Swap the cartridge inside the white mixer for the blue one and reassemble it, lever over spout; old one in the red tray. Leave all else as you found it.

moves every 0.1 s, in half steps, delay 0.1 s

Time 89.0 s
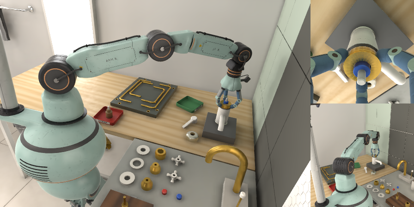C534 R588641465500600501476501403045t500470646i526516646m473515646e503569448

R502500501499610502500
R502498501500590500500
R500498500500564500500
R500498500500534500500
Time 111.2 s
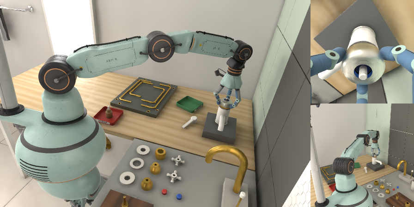C534 R588640465499600499600501506052t500467646i531518646m471517646e503570449

R500512500
hold
hold
R500502500500498500500t500508498i490494497m510494497
R500502500500494500500t500501500i499500500m501500500
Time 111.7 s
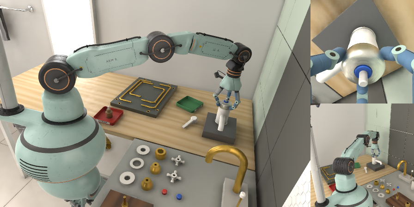C534 R588641465499600499600501506052t500467646i531518646m471517646e504570449

Rt500498500i502501500m498501500
R501498498t500496500i503502500m497502500
R501480498t500489500i509505500m491505500
R500458500t500489500i509505500m491505500
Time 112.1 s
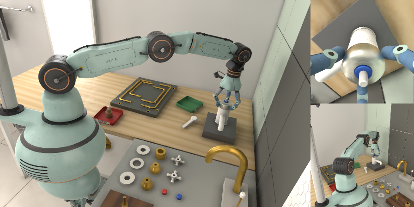C534 R588641465499600499600501509058t500464646i533520646m468518646e504570449

R499442502t500493500i505502500m494503500
R496440502500496500500i501500500
R477454507498480499500
R454470514498466496500
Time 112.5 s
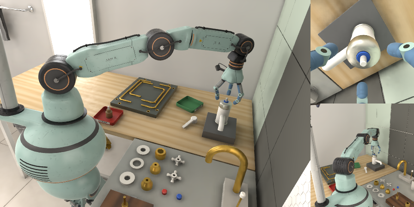C534 R587631465499600499600501510076t500454646i540523646m461523646e503567448

R438480520496458495500
R425500522494440494500
R411522525495420492500
R412548523496410491500
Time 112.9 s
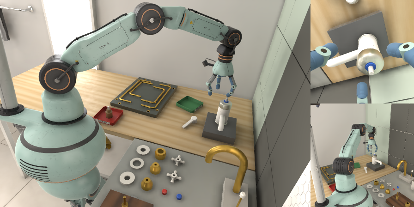C534 R575627469504600497590498543076t500454646i540523646m461523646e491543452

R421568521497402489500
R438586516498402487500
R454596509500404488500
R471600505504412490500
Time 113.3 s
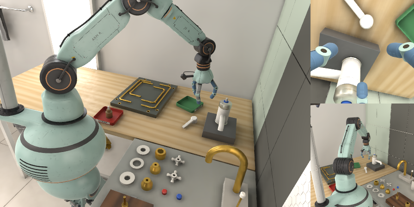C534 R559640474514599501541493591076t500454646i540523646m461523646e480531455

R482598503505422492500
R491578499504442493500
R497556498502462497500
R500528500501482498500
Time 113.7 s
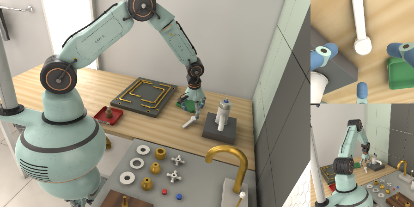C534 R555660475516598512485490598076t500454646i540523646m461523646e485537455

R500510500
hold
hold
R501508503500504500500t500505500i496497500m504498500
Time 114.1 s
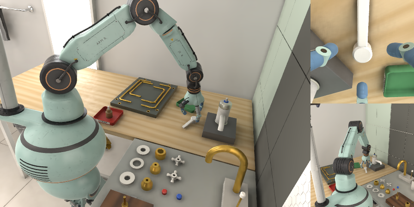C534 R555664475516598514477490597076t500454646i540523646m461523646e487539455

R502516504500506500500
R505522503500506500500t500505500i496498500m504498500
R505522503t500505500i496498500m504498500
R503526502500502500500t500505500i496498500m504498500
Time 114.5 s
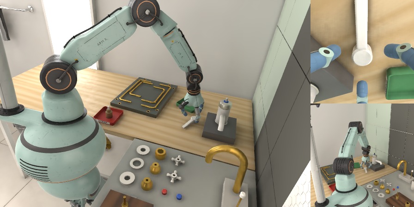C534 R555667476517598513480490597067t500459646i536521646m464521646e488541456

R503524502t500505500i496498500m504498500
R502520504t500505500i496498500m504498500
R502518504t500505500i496498500m504498500
R503512502t500505500i496498500m504498500
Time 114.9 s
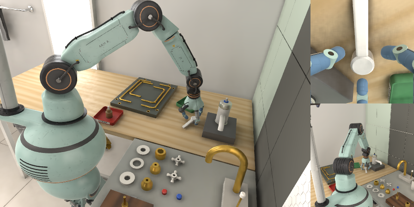C534 R556672476517598513481490598056t500465646i532519646m468518646e490545457

R502508501t500505500i496498500m504498500
Rt500505500i496498500m504498500
Rt500505500i496498500m504497500
Rt500505500i496498500m504497500
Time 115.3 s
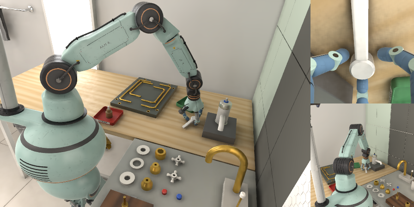C534 R556674477517598513481490598045t500472646i527516646m473516646e491546457

Rt500505500i496498500m504498500
Rt500505500i496497500m504498500
Rt500505500i496497500m504498500
Rt500505500i496497500m504498500
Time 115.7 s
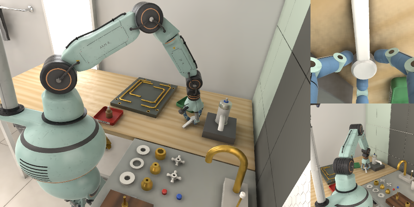C534 R556674477517598513481490598034t500478647i523514646m478513646e491546457

Rt500499500i501500500m504497500
Rt500505497i493496497m506496497
Rt500511494i486491493m513492493
R500496500t500512495
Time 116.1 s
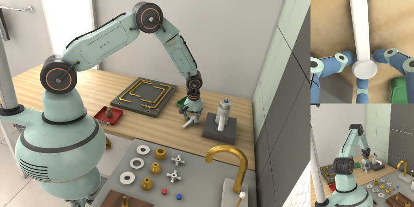C534 R556674477517598513481490598030t500479647i522513647m480512647e491546457

R500476500i486492494
R501454498i486493494
R506430499499494502500
R511412497497486505500i485492493m512493494
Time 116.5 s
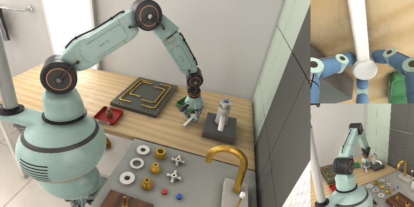C534 R556669477517598513481490598028t500480646i521512646m481511646e489543456

R525400494493478507500t500512495i483491492m514491493
R537398490490474508500t500514494i482490491m516490492
R549404486490470508500t500515493i481490490m517490491
R559408480490468508500
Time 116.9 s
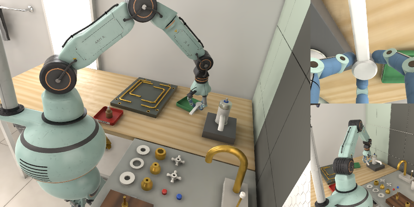C534 R561649475511599511467493594028t500481646i521512646m481511646e485536453

R568418478490470508500
R576424477489470507500
R570444478491476504500
R568458478493480503500
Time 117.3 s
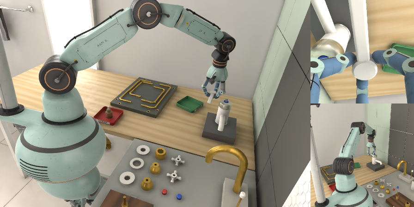C534 R575630470503600504447498585028t500481646i521512646m481511646e491543451

R561474481493484503500
R544504485496488500500
R527524491498492499500
R511518497
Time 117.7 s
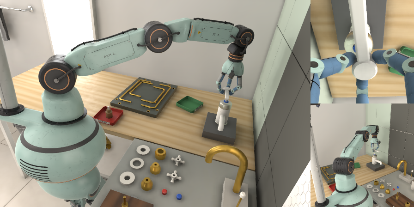C534 R587625466501600500437501578028t500481646i521512646m481511646e501563449

hold
R502500501
hold
hold
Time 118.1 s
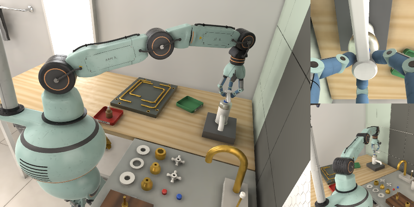C534 R589627465501600500436501577028t500481646i521512646m481511646e503567448

R500508500500508500500
R498516499500514500500
R498522499500510500500
R498522499500504500500
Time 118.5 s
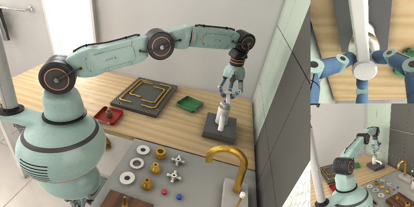C534 R589629465501600500440501580028t500481646i521512646m481511646e503567448

R500522500
R502520501
hold
hold
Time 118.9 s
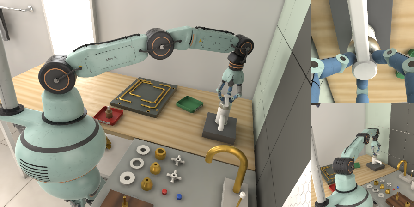C534 R589634465501600500441501581028t500481646i521512646m481511646e503567448

R502502501
hold
Rt500511495i485493494m513492494
Rt500504498i495497498m505497498
Rt500499500i501500500m499500500
Rt500497500i502501500m497502500
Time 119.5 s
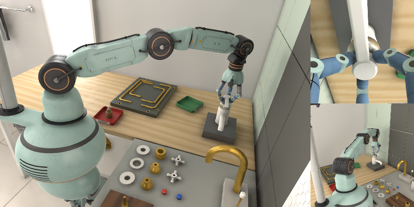C534 R589634465501600500441501581029t500480646i522512646m481512646e503567448

Rt500496500i503502500m496502500
hold
Rm499500500
Rt500497500i499500500
